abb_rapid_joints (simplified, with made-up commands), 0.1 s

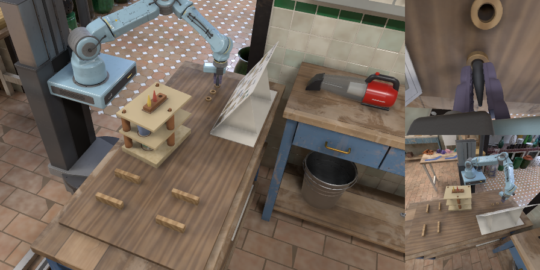R joints -54 69 -58 82 41 74 37, 611 247 51, 1 -1 -100, -95 -30 -1, 13. Torso joints 514. Base. Camera 1020 -1167 1049, -23 70 -68, 93 35 4
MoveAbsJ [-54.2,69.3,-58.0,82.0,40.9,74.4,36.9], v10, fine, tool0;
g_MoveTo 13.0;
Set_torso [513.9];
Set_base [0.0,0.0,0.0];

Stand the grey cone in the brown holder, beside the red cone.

MoveAbsJ [-53.9,66.0,-58.6,84.7,38.7,74.8,35.0], v150, fine, tool0;
g_MoveTo 9.2;
